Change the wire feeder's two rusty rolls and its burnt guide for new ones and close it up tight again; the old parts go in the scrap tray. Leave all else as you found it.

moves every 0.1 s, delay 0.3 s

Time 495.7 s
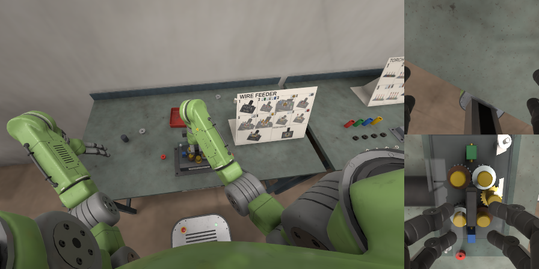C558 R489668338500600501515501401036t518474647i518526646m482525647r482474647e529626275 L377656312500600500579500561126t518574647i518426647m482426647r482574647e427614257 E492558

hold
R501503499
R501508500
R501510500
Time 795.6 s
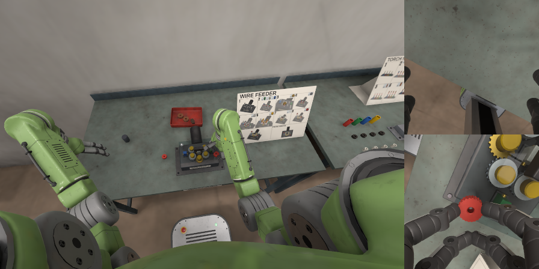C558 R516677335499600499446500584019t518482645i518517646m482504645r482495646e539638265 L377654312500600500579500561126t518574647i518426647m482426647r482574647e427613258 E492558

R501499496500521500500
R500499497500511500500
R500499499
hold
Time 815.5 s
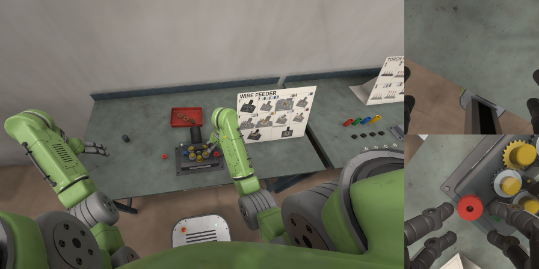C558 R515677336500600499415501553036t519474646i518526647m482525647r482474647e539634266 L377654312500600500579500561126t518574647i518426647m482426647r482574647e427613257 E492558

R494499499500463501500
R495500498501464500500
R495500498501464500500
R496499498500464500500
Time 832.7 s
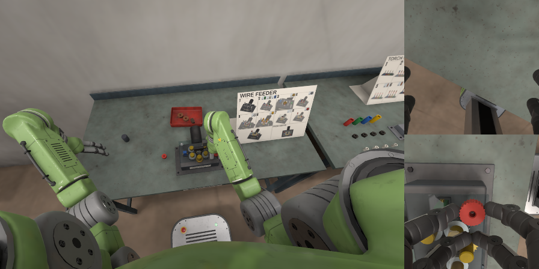C558 R509676332502600500519500402025t517480645i518521646m482507645r482492645e539627263 L377653312500600500579500561126t518574647i518426647m482426647r482574647e427612258 E492558

Rt500501500i500498500
Rt500501500i500497500m500503500
Ri500498500
Rr500499500
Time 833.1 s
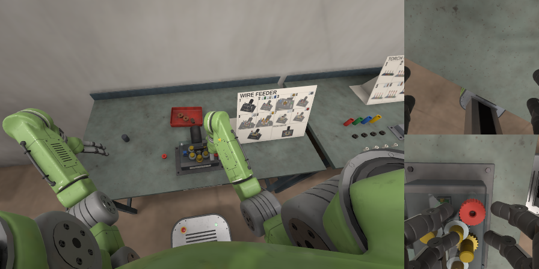C558 R509676332502600500519500402040t518473646i518529646m482523646r482477646e539627263 L377653312500600500579500561126t518574647i518426647m482426647r482574647e427612258 E492558

hold
hold
hold
R501499499
R501497499
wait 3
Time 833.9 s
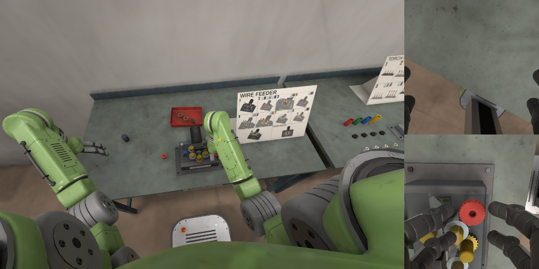C558 R509676332502600500519500402036t518474646i518526646m482526647r482474646e539627263 L377653312500600500579500561126t518574647i518426647m482426647r482574647e427612258 E492558

R500492499
R499485499501499501500
R495484500501496501500
R490486500500491500500
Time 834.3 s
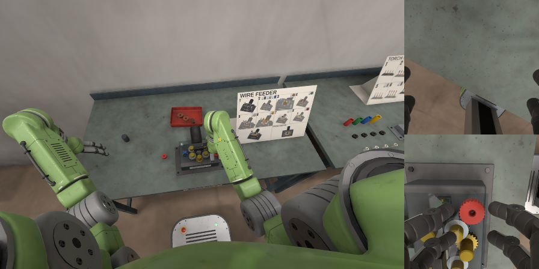C558 R509676332502600500519500402036t518474646i518526646m482526647r482474646e539627263 L377653312500600500579500561126t518574647i518426647m482426647r482574647e427612258 E492558

R485489501500487500500
R483492503500484501500
R481495502500484501500
R478497501500484501500
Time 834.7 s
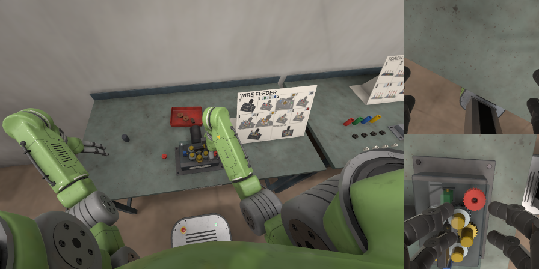C558 R507670333501600501525501403036t518474646i518526646m482526647r482474646e538624264 L377653312500600500579500561126t518574647i518426647m482426647r482574647e427612258 E492558

R477498501500483500500
R477498501500483500500
R477499501500484501500
R477500501501484501500
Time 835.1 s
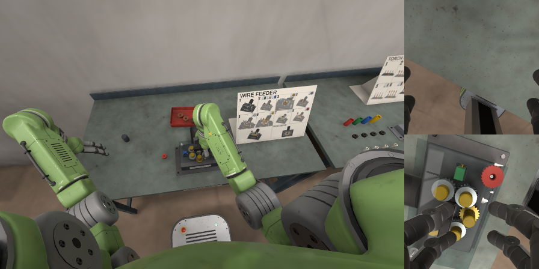C558 R498667334500600501548501412036t518474646i518526646m482526647r482474646e535622267 L377653312500600500579500561126t518574647i518426647m482426647r482574647e427612257 E492558

R477501501501484501500
R477501501500484501500
R477501501500484501500
R477501501500483501500
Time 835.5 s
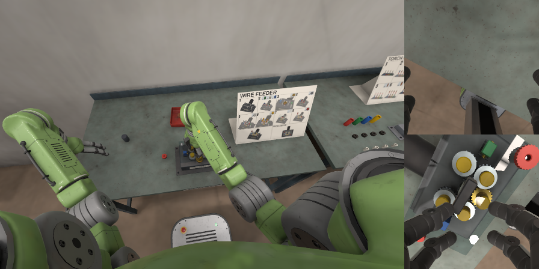C558 R487667334500600501568501427036t518474646i518526646m482526647r482474646e530620272 L377653312500600500579500561126t518574647i518426647m482426647r482574647e427612257 E492558

R477501501501483500500
R477501501501484500500
R477501502500484501500
R477501502500484501500
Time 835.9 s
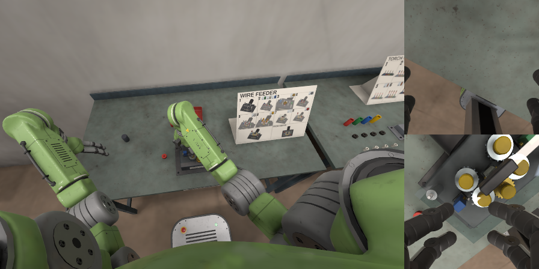C558 R477668335500600500584501446036t518474646i518526646m482526647r482474646e524619276 L377653312500600500579500561126t518574647i518426647m482426647r482574647e427612257 E492558

R477499501501484501500
R477499499500483501500
R478499500500483501500
R478501500500484501500
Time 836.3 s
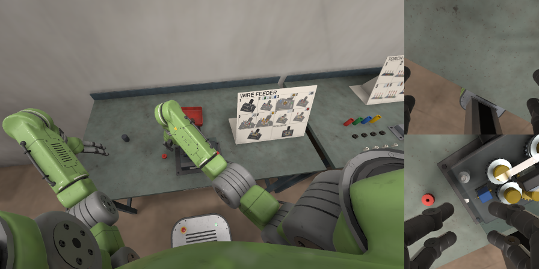C558 R466669336500600500595500468036t518474646i518526646m482526647r482474646e518617280 L377653312500600500579500561126t518574647i518426647m482426647r482574647e427612257 E492558

R479508500501484501500
R479516499501484501500
R480522498500485501500
R482525497500486501500
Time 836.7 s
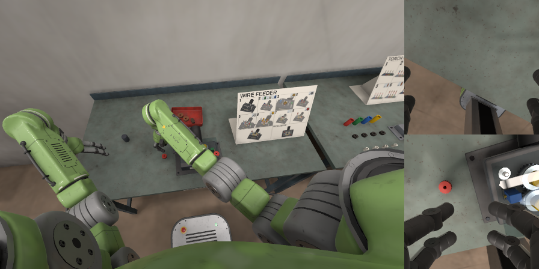C558 R455669336500600500600500493036t518474646i518526646m482526647r482474646e511614283 L377653312500600500579500561126t518574647i518426647m482426647r482574647e428612257 E492558

R486527498501489501500
R491530500501492501500
R496531500
R499530500
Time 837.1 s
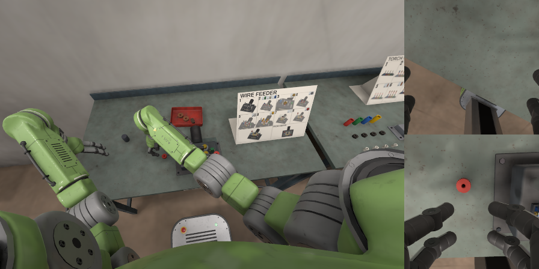C558 R446678336500600499599500516036t518474646i518526646m482526647r482474646e505614285 L377653312500600500579500561126t518574647i518426647m482426647r482574647e428612257 E492558

R501525500
R502518500
R501510500
hold
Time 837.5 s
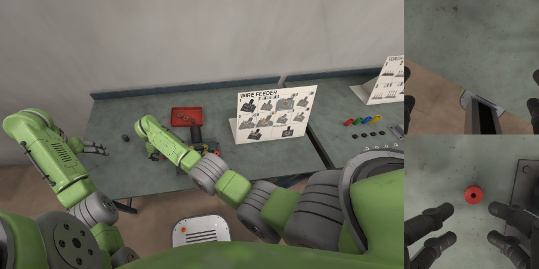C558 R443692336500600500597500523036t518474646i518526646m482526647r482474646e502616287 L377653312500600500579500561126t518574647i518426647m482426647r482574647e428612257 E492558

hold
hold
R504502499
R506506499
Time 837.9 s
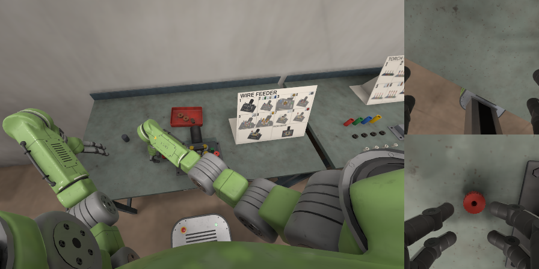C558 R443697336499600500597501523036t518474646i518526646m482526647r482474646e501618288 L377653312500600500579500561126t518574647i518426647m482426647r482574647e428612257 E492558

R505509499
R503510499
R502508499
R501505499
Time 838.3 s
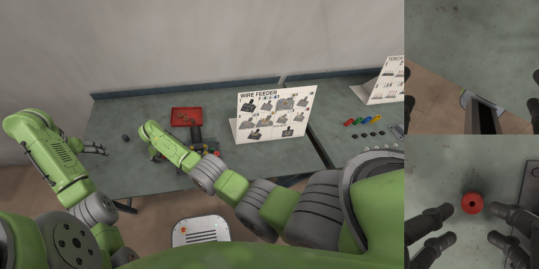C558 R444698336499600500597501523036t518474646i518526646m482526647r482474646e502619287 L377653312500600500579500561126t518574647i518426647m482426647r482574647e428612257 E492558

R501503498
R502502498
R502501499
hold
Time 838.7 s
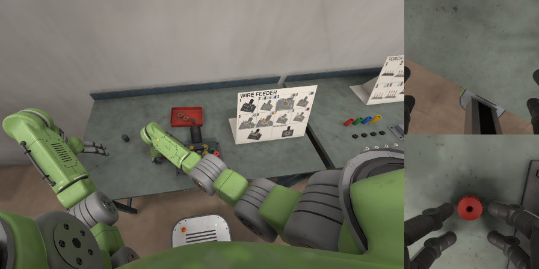C558 R444702336499600500597501523036t518474646i518526646m482526647r482474646e502619288 L377653312500600500579500561126t518574647i518426647m482426647r482574647e428612257 E492558

hold
R500498500
R499497501
hold
hold
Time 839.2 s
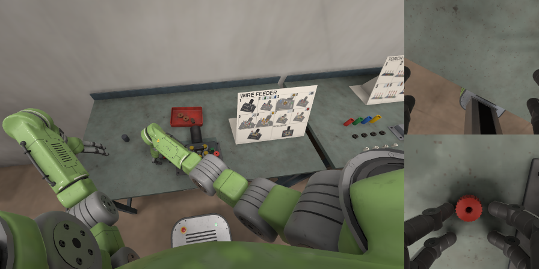C558 R445703336499600500597501523036t518474646i518526646m482526647r482474646e502620288 L377653312500600500579500561126t518574647i518426647m482426647r482574647e428612257 E492558

R501499499
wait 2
Rt500502500i500497500m500497500r500502500
Rt500504500i500495500m500495500r500504500
Rt500504500r500504500
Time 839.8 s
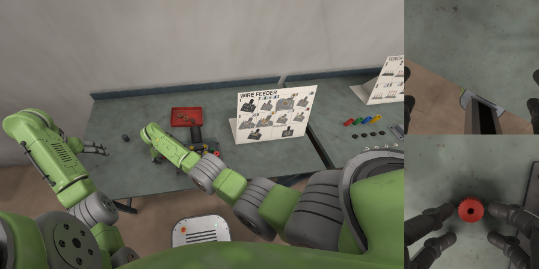C558 R444702336499600500597501523036t518474646i518526646m482526647r482474646e501619288 L377653312500600500579500561126t518574647i518426647m482426647r482574647e428612257 E492558

Rt500504500i500495500m500495500r500504500
Rt500504500i500495500m500495500r500504500
Rt500504500i500495500m500495500r500504500
Rt500499500i500500499m500495500r500504500
Ri500501500m500495500r500504500
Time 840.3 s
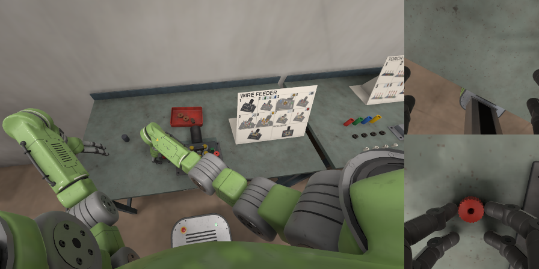C558 R444702336499600500597501523026t518479646i518521646m482521647r482478646e501619288 L377653312500600500579500561126t518574647i518426647m482426647r482574647e428612257 E492558

Rm500495500r500504500
Rm500495500r500504500
Rm500495500r500504500
Rm500495500r500504500
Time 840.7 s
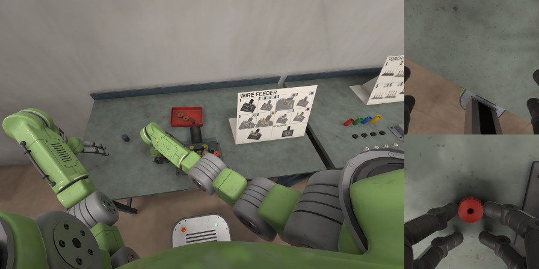C558 R444702337499600500597501523025t518479647i518520646m482515647r482483646e501619288 L377653312500600500579500561126t518574647i518426647m482426647r482574647e428612257 E492558

Rm500495500r500504500
Rm500495500r500504500
Rr500504500
Rr500505500
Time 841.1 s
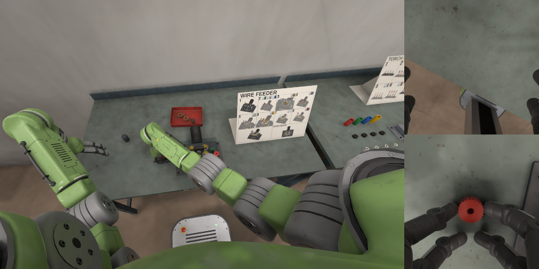C558 R444702336499600500597501523026t518479646i518521647m482509647r482487646e501619288 L377653312500600500579500561126t518574647i518426647m482426647r482574647e428612257 E492558

Rr500505500
Rt500506498i500490497m500490495r500509496
Rt500520492i500470486m500471482r500527483
Rt500502500i500496499m500494498r500505498
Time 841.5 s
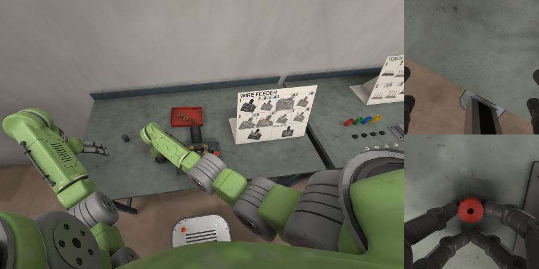C558 R444702336499600500597501523026t518479646i518521647m482505647r482491647e501619288 L377653312500600500579500561126t518574647i518426647m482426647r482574647e428612257 E492558

Rt500515494i500478490m500476486r500524487
Rt500529485i500462477m500461470r500539471
Rt500536479i500454467m500454458r500546460
Rt500534480i500455468m500455459
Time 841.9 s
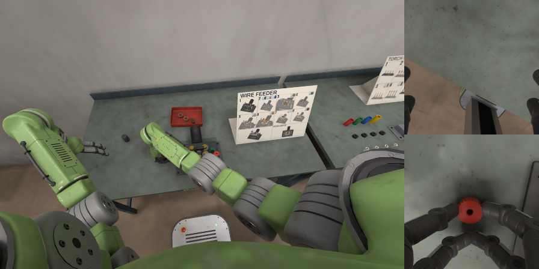C558 R444703336499600500597501523021t518480646i518517646m482504646r482494646e501619288 L377653312500600500579500561126t518574647i518426647m482426647r482574647e428612257 E492558

Ri500454468m500455459
Rr500545461
hold
hold
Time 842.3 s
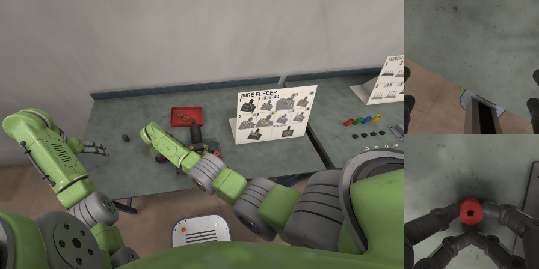C558 R444702336499600500597501523018t518482645i518517645m482504646r482495646e501619288 L377653312500600500579500561126t518574647i518426647m482426647r482574647e428612257 E492558

R501494499
R501487499
R500480498
R500476497501499500500
R501474498500498500500
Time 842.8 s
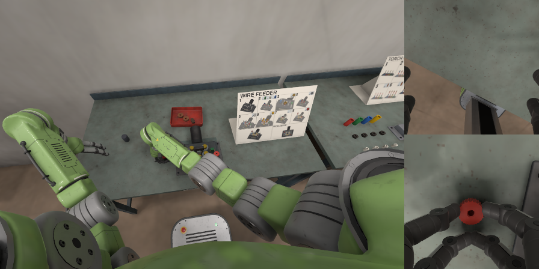C558 R444702336499600500597501523018t518482645i518517645m482504646r482495646e501619288 L377653312500600500579500561126t518574647i518426647m482426647r482574647e428612257 E492558

R503473499500496500500
R505473501500493499500
R507474502500490499500
R508474503500488500500
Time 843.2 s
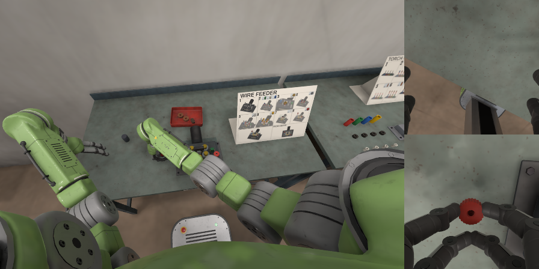C558 R444692336498600501597501524018t518483645i518517645m482504646r482495646e503618286 L377653312500600500579500561126t518574647i518426647m482426647r482574647e428612257 E492558

R509475502500488500500
R509475501500488499500e503486501
R510476501500488499500
R512480502500488499500
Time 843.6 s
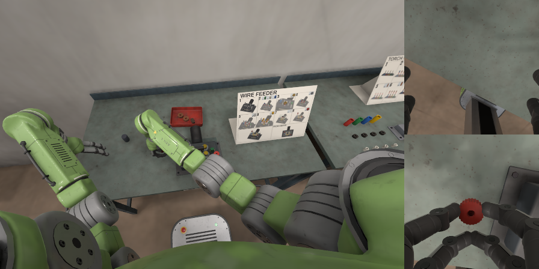C558 R446681337498600501593501538018t518483645i518517645m482504646r482495646e505615285 L377653312500600500579500561126t518574647i518426647m482426647r482574647e428612257 E492558

R516485503499487499500
R520491506499487500500
R525498507500487500500
R526500507500486500500
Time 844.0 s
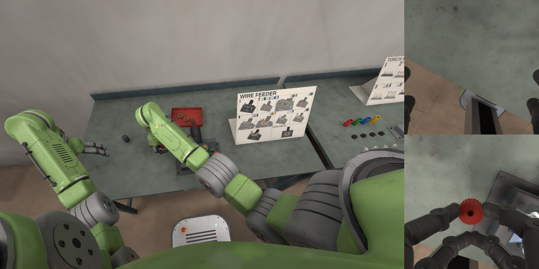C558 R450672338499600501584500554018t518483645i518517645m482504646r482495646e508612285 L377654312500600500579500561126t518574647i518426647m482426647r482574647e428613257 E492558

R526499507500486500500
R525499508500486499500
R523500508500487499500
R521503507500488500500
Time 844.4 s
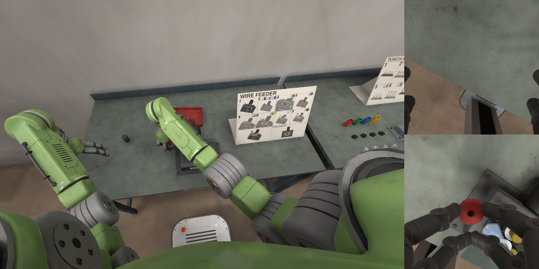C558 R459670341498600500571501570018t518483645i518517645m482504646r482495646e513611284 L377654312500600500579500561126t518574647i518426647m482426647r482574647e428613257 E492558

R519506505500490500500
R513509502500494500500
R506510500
R501507499
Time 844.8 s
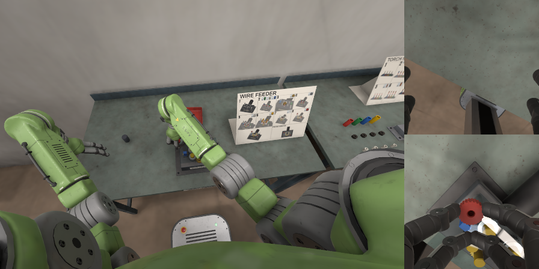C558 R469671345498600500556501583018t518483645i518517645m482504646r482495646e518611284 L377654312500600500579500561126t518574647i518426647m482426647r482574647e427613257 E492558

hold
hold
hold
hold
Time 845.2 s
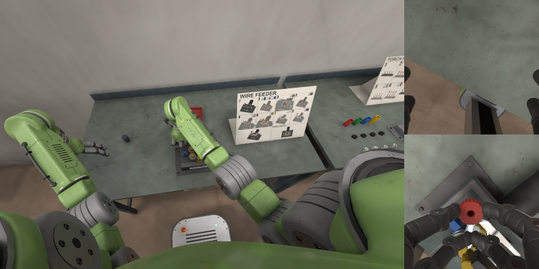C558 R472675346498600500552501586018t518483645i518517645m482504646r482495646e519613284 L377654312500600500579500561126t518574647i518426647m482426647r482574647e427613257 E492558

R502497499 L502496499
R503497498
R503498498
R502499498
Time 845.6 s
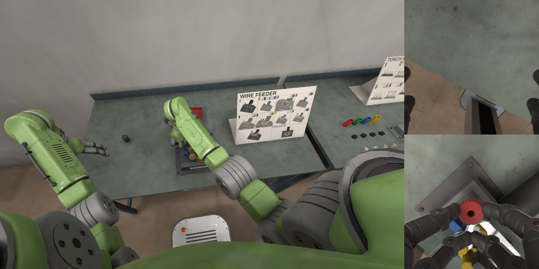C558 R472675346499600500552501586018t518483645i518517645m482504646r482495646e519613284 L377654312500600500579500561126t518574647i518426647m482426647r482574647e428613257 E492558

hold
hold
hold
R502499499 L501499499
hold
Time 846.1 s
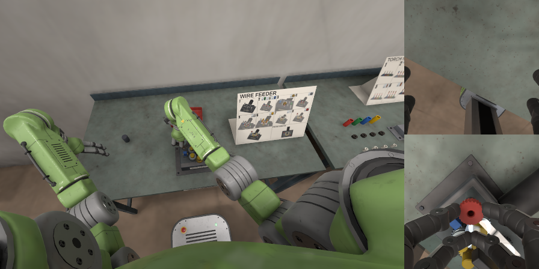C558 R472674345499600500552501586018t518483645i518517645m482504646r482495646e520613283 L377653312500600500579500561126t518574647i518426647m482426647r482574647e427612257 E492558

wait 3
R501500499
R501501499
R501501499
hold
hold
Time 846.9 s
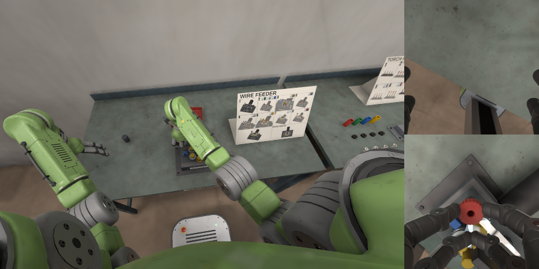C558 R473674345499600500552501586018t518483645i518517645m482504646r482495646e520613283 L377653312500600500579500561126t518574647i518426647m482426647r482574647e427613257 E492558

R501500499
R502500498
R502501498
hold
R501502499
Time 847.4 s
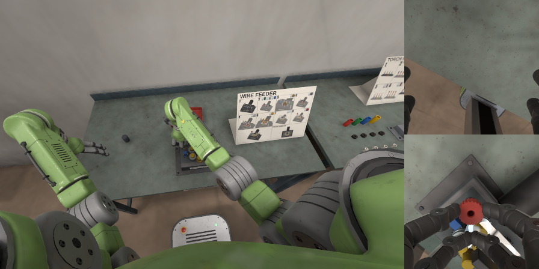C558 R473675345499600500552501586018t518483645i518517645m482504646r482495646e520613283 L377653312500600500579500561126t518574647i518426647m482426647r482574647e427612257 E492558

hold
R502501499
R502500498
R501499499
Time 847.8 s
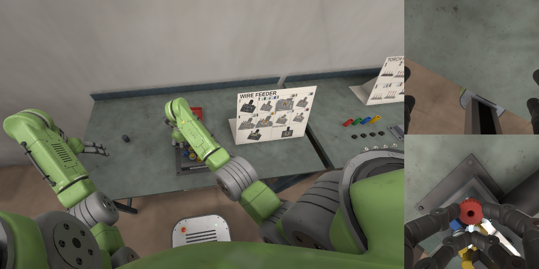C558 R473675345499600500552501586018t518483645i518517645m482504646r482495646e520613283 L377653312500600500579500561126t518574647i518426647m482426647r482574647e427612257 E492558

R502498498
hold
hold
hold
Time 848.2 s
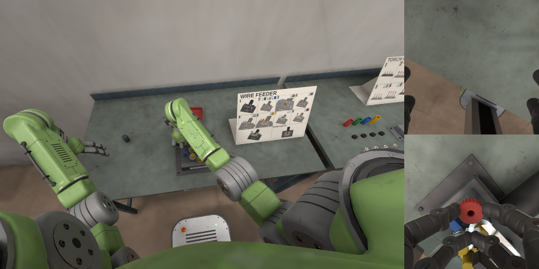C558 R473676345499600500552501586018t518483645i518517645m482504646r482495646e520614283 L377654312500600500579500561126t518574647i518426647m482426647r482574647e428612257 E492558

R500499500
hold
R501498499
R502499499
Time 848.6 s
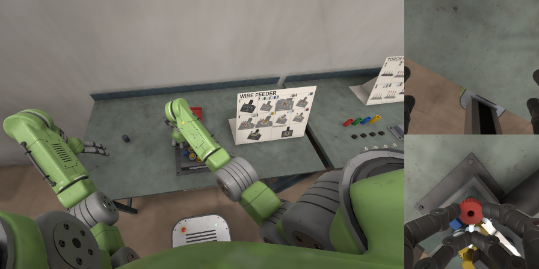C558 R473675345498600500552501586018t518483645i518517645m482504646r482495646e520614283 L377653312500600500579500561126t518574647i518426647m482426647r482574647e427613257 E492558

R502499500
hold
hold
R501501499
